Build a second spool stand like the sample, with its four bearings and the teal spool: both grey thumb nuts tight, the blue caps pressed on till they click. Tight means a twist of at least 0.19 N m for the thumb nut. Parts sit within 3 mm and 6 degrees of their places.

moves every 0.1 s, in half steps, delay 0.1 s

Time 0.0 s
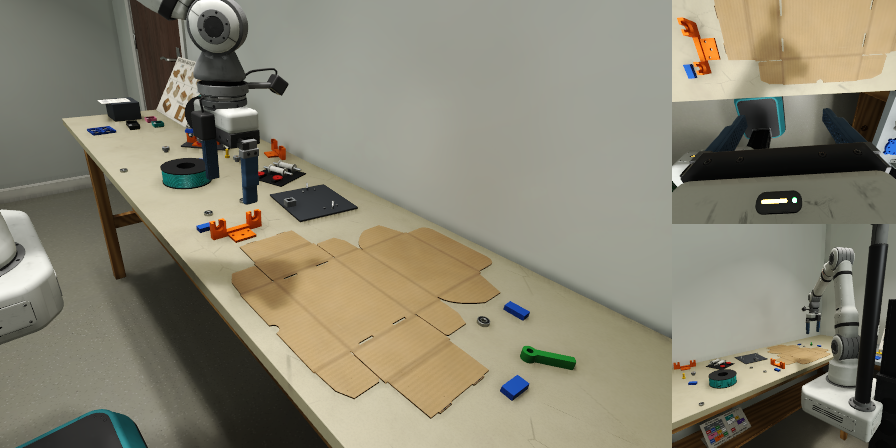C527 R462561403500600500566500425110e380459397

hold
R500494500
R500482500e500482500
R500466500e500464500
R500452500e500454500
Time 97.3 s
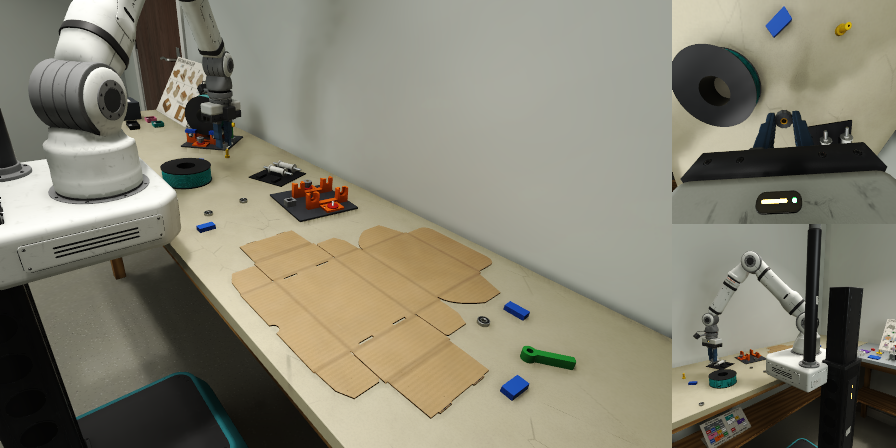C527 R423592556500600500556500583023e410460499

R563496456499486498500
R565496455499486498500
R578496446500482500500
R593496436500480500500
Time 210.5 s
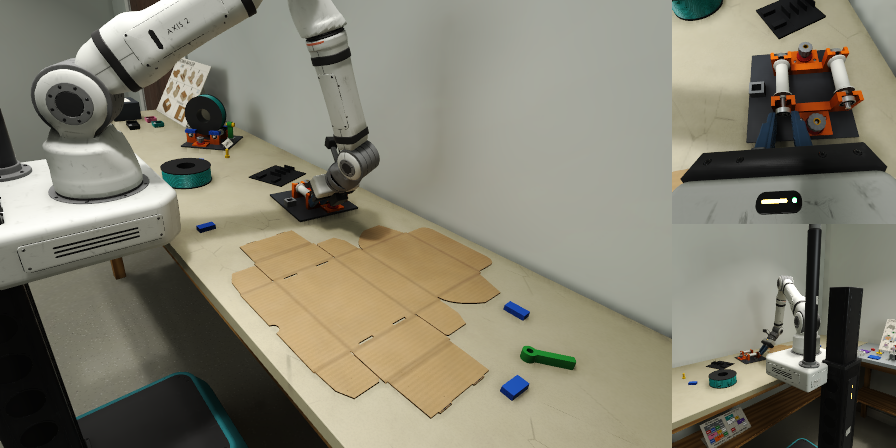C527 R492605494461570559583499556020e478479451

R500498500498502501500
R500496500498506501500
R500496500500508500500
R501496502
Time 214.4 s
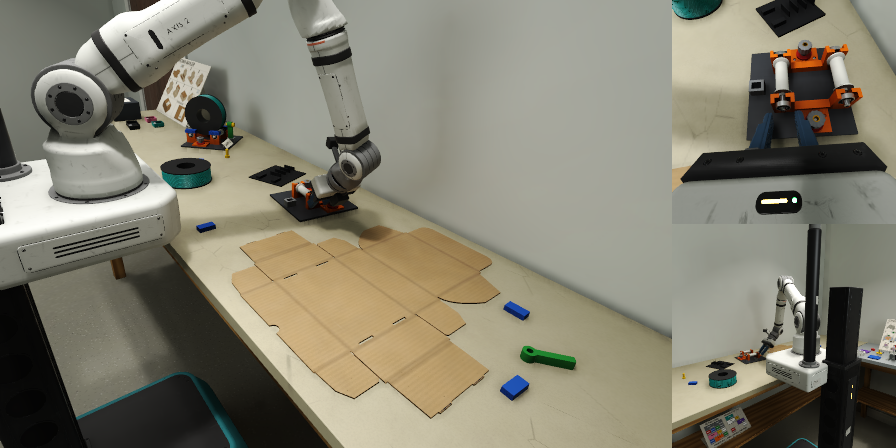C527 R493605493461571559583500555030e478479451

hold
hold
hold
R498498501
R496498505
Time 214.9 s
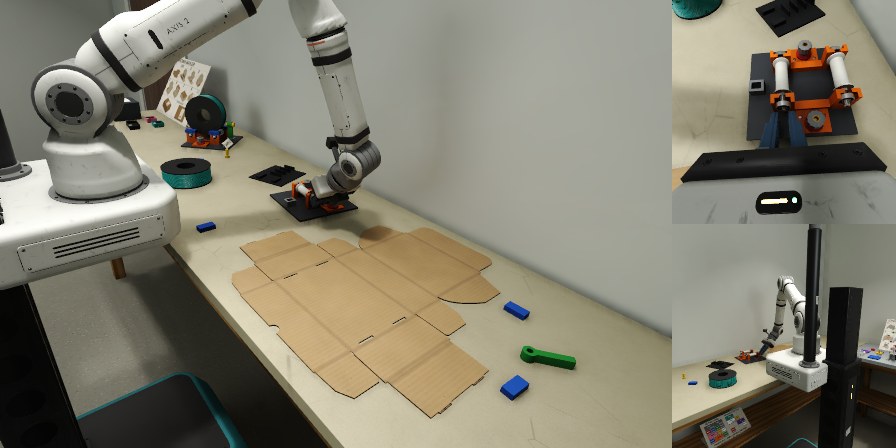C527 R493605493461571559583500555012e478479451

R495500507
R495500507
R495500507
R495498507
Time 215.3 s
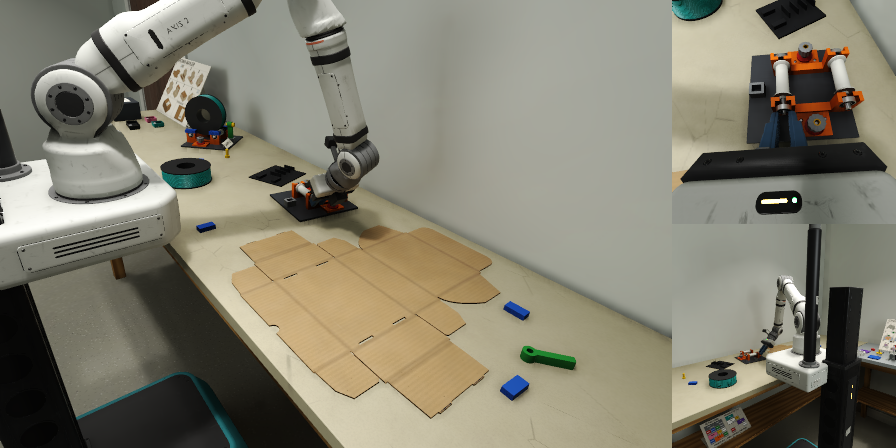C527 R492605494461571559583500555012e477479451

R497500506
hold
hold
R506492490
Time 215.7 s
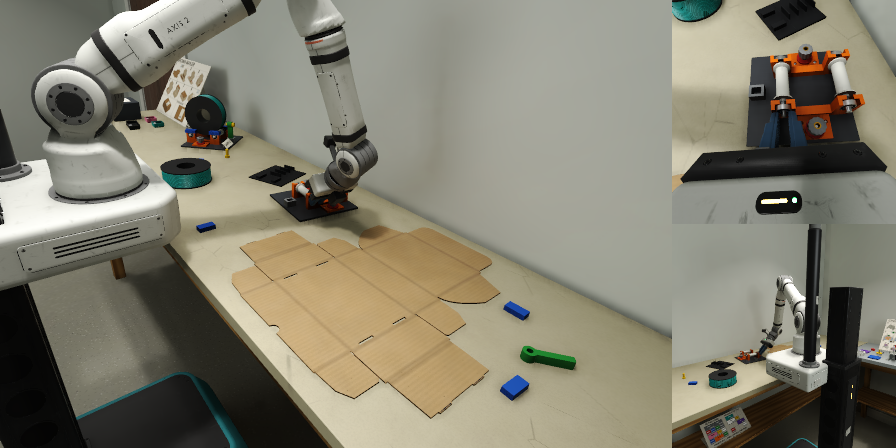C527 R492605495461571559583500555012e477479452

R513484477501500502540
R515468476
R505456488500504500500
R481452512496516500500
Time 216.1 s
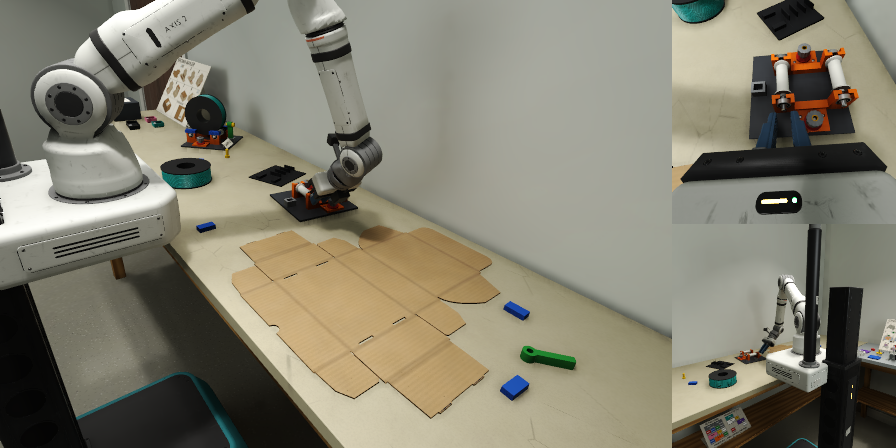C527 R494601492461570559583500555027e475475449

R459456533490530503500
R434462555483542507500
R419468569478550509500
R408478575475552508500
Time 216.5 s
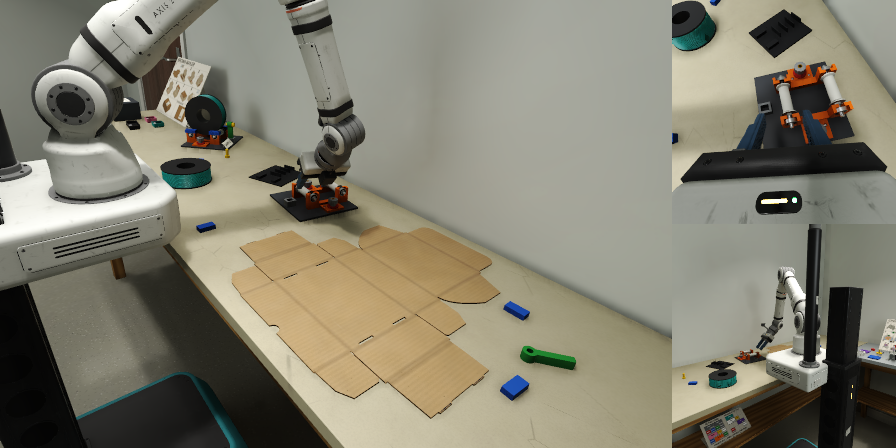C527 R487593498471574561592505538052e466465452

R406484576474550507500
R406490576475546504500
R406494579477542503500
R406500579479540502500
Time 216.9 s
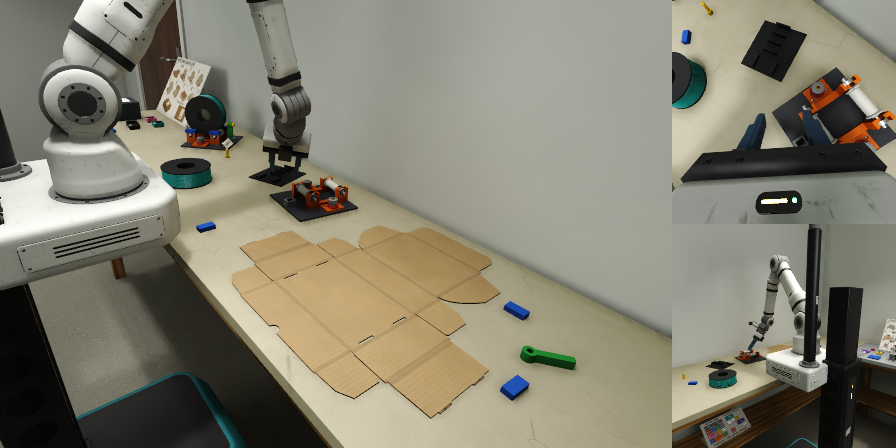C527 R468590514488584554599513502052e447454465

R406502579479540502500
R406500579480540501500
R405500577484542499500
R406500579487544500500
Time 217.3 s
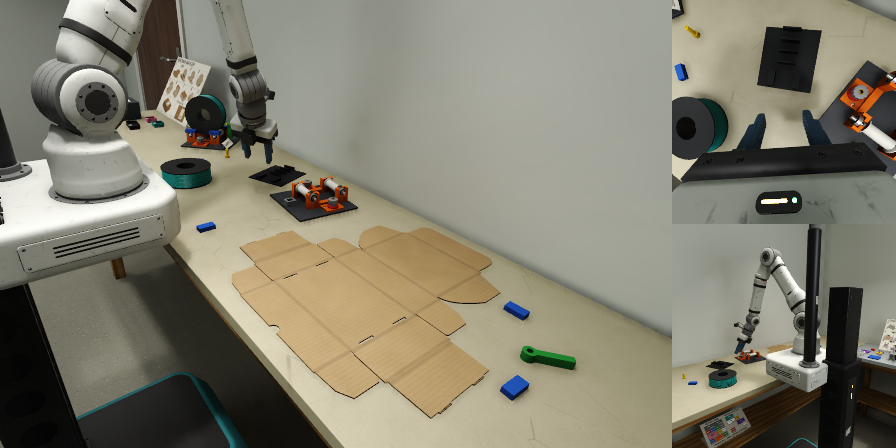C527 R449590530501591541595512471052e427450478

R406502579488548502500
R406504579488552504500
R403506578490556507500
R404506579490560512500
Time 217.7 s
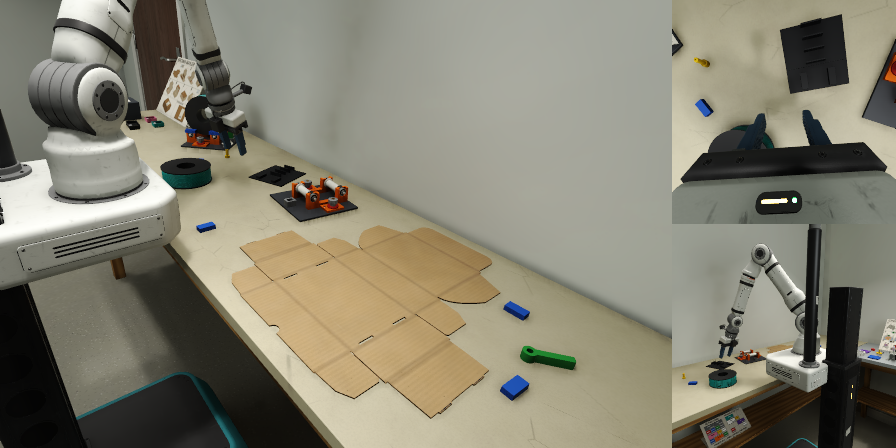C527 R429590546513595529579508440052e410452488

R404510579490564516500
R404516579490566519500
R405524577489568522500
R412532573486566525500
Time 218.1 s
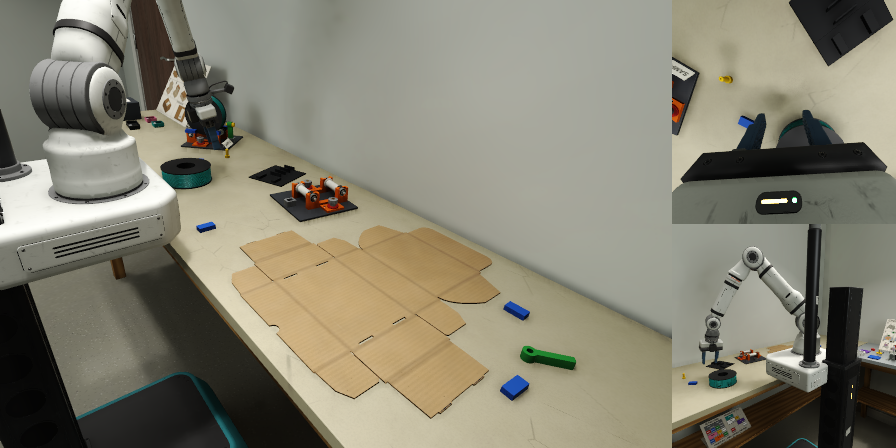C527 R410592563514598515544508410052e398459500

R422536566486560525500
R445538547488544520500
R469536527493526513500
R489524510497510506500
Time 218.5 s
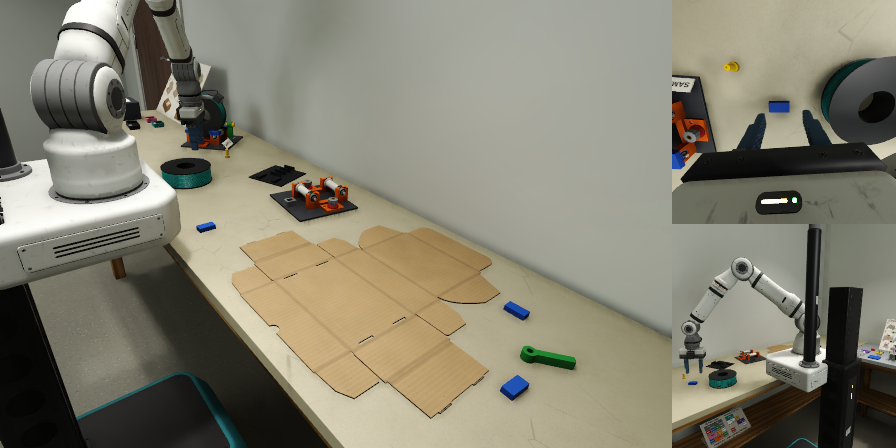C527 R393601576502600501500501400052e393475513

R497508504
R500500500500500500500
R502498499
hold
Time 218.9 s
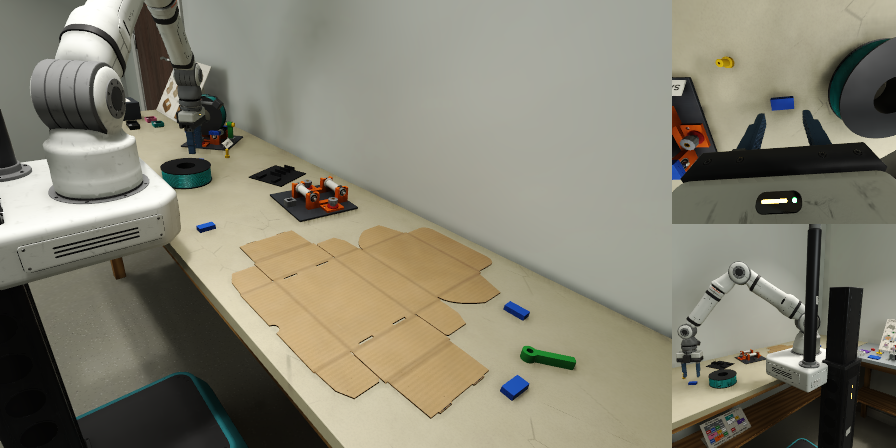C527 R392603577500600500498500400052e393476514

hold
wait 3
R505512502
R509526504
R511536503500498500500
